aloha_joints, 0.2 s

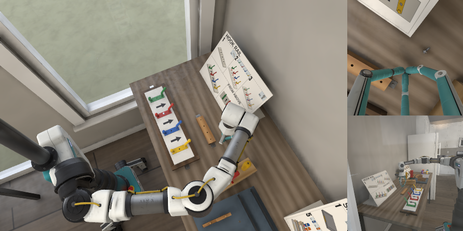R joints 99 33 -101 62 -84 83 -57, 689 -194 41, 1 0 -100, -8 -100 0, 4, tips 0 -9 200, 7 4 200, -7 4 199. Torso joints 278. Base. Camera 350 -448 1176, 15 40 -90, 85 -51 -9
[1.722, 0.580, -1.765, 1.085, -1.465, 1.441, -0.993, 0.02, 0.000, -0.009, 0.200, 0.007, 0.004, 0.200, -0.007, 0.004, 0.199, 0.278, 0.000, 0.000, 0.000]

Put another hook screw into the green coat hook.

[1.742, 0.581, -1.758, 1.084, -1.459, 1.467, -0.995, 0.00, 0.000, -0.004, 0.198, 0.002, 0.000, 0.197, -0.003, 0.001, 0.197, 0.278, 0.000, 0.000, 0.000]
